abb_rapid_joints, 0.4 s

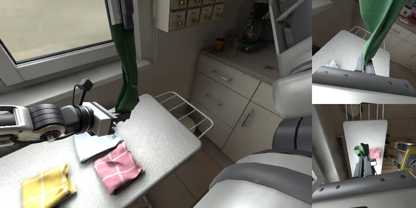R joints 131 41 -103 86 -61 106 -54, 437 -218 1262, 0 0 -100, -98 -17 -1, 4. L joints 102 7 -126 96 -99 -3 -154, 421 -165 1008, 11 -84 -53, -98 -19 11, 4. Torso joints 475. Base. Head -37 43. Camera 106 -49 1353, 58 -44 -68, -60 -80 0
T_ROB_R: MoveAbsJ [130.6,41.1,-102.7,86.0,-60.7,106.1,-54.2], vmax, fine, tool0;
T_ROB_R: g_MoveTo 3.9;
T_ROB_L: MoveAbsJ [102.3,6.8,-126.2,95.7,-98.8,-3.4,-153.6], vmax, fine, tool0;
T_ROB_L: g_MoveTo 4.0;
Set_torso [474.7];
Set_base [0.0,0.0,0.0];
Set_head [-37.2,43.0];

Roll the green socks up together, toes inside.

T_ROB_R: MoveAbsJ [130.2,41.1,-103.0,86.7,-60.8,105.3,-53.7], vmax, fine, tool0;
T_ROB_R: g_MoveTo 0.4;
T_ROB_L: MoveAbsJ [101.5,7.3,-125.6,96.0,-89.6,-2.7,-136.5], vmax, fine, tool0;
T_ROB_L: g_MoveTo 0.1;
Set_torso [476.3];
